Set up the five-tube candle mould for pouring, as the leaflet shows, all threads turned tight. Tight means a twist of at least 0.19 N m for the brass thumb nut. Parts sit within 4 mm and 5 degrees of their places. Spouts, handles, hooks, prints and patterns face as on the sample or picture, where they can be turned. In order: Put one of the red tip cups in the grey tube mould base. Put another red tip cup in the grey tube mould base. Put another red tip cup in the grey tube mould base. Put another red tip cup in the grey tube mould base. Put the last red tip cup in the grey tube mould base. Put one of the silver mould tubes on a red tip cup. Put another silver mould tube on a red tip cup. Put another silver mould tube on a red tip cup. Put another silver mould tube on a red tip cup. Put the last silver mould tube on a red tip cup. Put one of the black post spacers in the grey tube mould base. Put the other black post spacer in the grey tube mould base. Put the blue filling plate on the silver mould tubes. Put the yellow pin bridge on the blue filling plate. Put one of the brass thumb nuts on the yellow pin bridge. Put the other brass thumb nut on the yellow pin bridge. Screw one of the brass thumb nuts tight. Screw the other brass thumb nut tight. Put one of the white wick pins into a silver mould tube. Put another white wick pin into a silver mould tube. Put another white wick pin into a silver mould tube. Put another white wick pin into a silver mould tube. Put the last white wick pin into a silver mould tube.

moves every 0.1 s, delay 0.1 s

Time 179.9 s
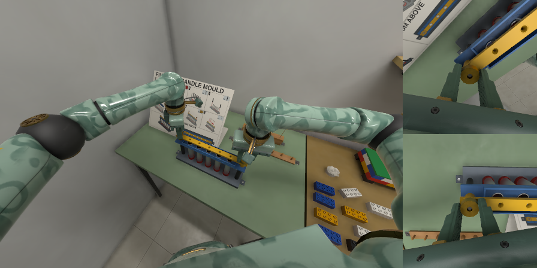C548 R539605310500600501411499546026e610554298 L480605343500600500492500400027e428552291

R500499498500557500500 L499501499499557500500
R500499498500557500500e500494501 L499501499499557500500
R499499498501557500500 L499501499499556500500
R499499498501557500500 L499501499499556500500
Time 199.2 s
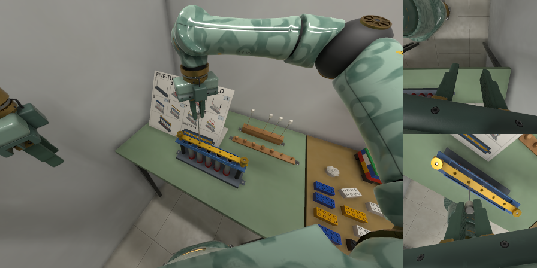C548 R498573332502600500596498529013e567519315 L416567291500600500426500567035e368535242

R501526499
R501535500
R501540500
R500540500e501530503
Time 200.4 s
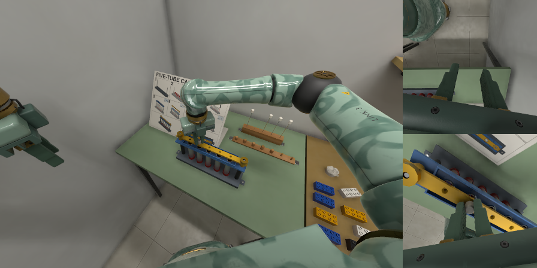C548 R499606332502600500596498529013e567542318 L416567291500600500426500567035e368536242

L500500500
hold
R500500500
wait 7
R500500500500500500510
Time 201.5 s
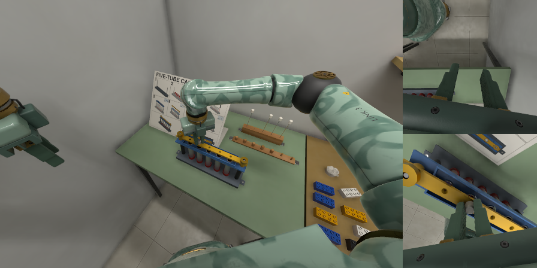C548 R499606332502600500596498529013e567542318 L416567291500600500426500567035e368536242

R500500500500500500508
hold
R500494499
R500485499
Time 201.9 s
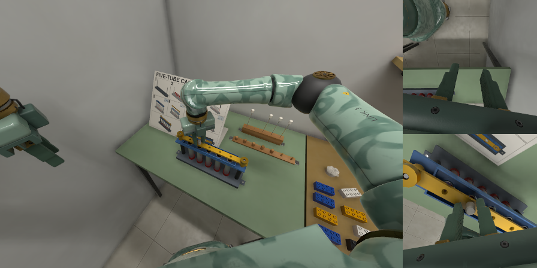C548 R499606332502600500596498529021e567542317 L416568291500600500426500567035e368536242

R508480505501500500500
R521479512501500500507
R535484519502500501500
R543492524502500501500
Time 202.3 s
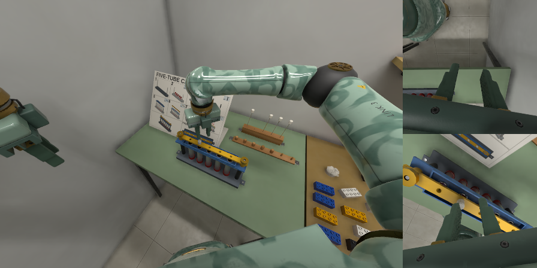C548 R505598335502600501596498529028e572537317 L416568291500600500426500567035e368536242

R547498526502500501500
R547500527502500501500
R547499527503500501500
R548499526
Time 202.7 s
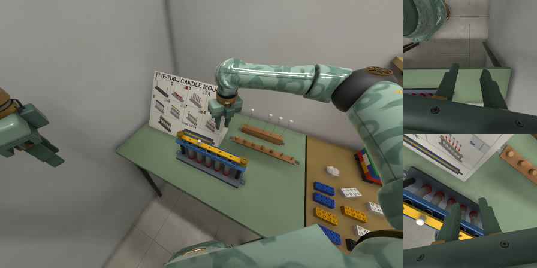C548 R524597347499600505596499529028e587538313 L416568291500600500426500567035e368536242

R548499527502500501500
R547499527503500501500
R546500528503500501500
R545500529503500501500
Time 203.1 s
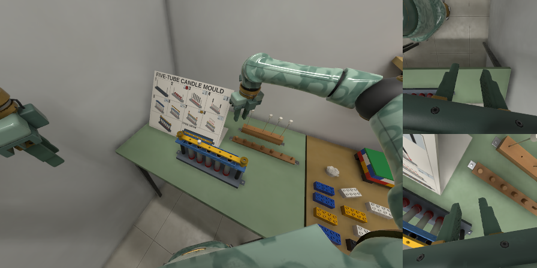C548 R545597359498600509596500529028e599540307 L416567291500600500426500567035e368536242

R541500533503500501500
R537500537503500501500
R528501537503500501500
R519501534
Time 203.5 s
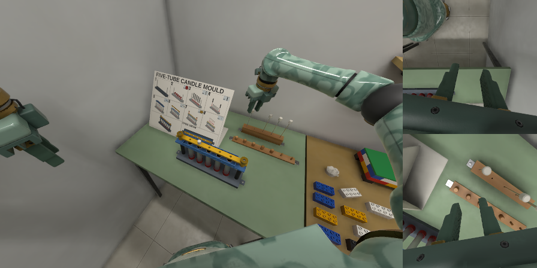C548 R562597374496599513596500529028e603542305 L416567291500600500426500567035e368536242

R511501528502500500500
R504500520
R501500511
hold
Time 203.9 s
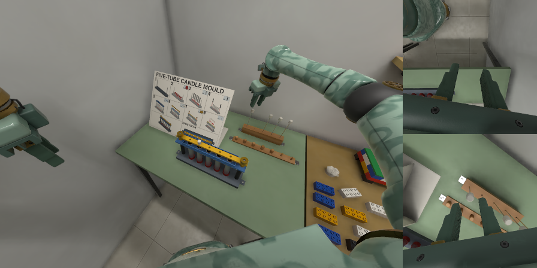C548 R567598384495599514596500529028e596543309 L416568291500600500426500567035e368536242

hold
R499499500
hold
hold
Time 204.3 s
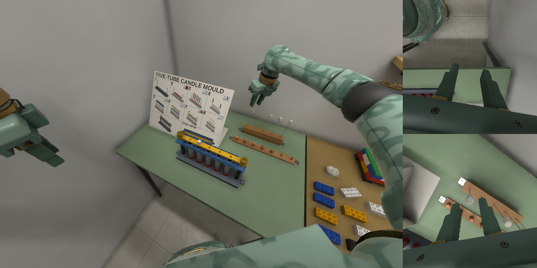C548 R567598385496599515596500529028e595544310 L416567291500600500426500567035e368536242

R499503499501501500500
R499509499
R500516500
R500520500
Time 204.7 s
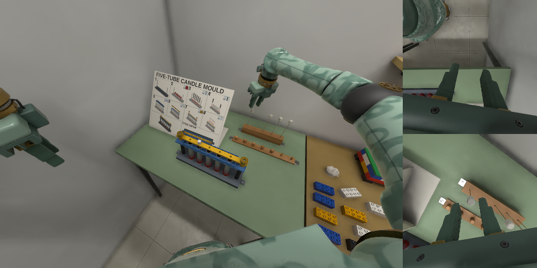C548 R566600385496599516596500528028e595544309 L416567291500600500426500567035e368536242

R499518500
R499513499
R500507499
hold
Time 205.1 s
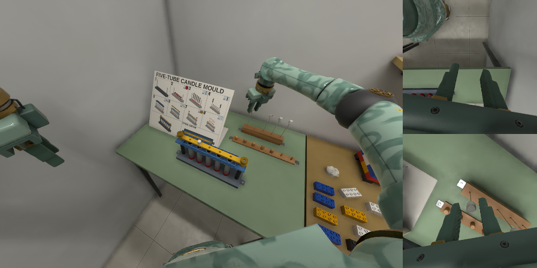C548 R566607385496599516596500528028e594548309 L416568291500600500426500567035e368536242

hold
R500499500500500500482
hold
hold
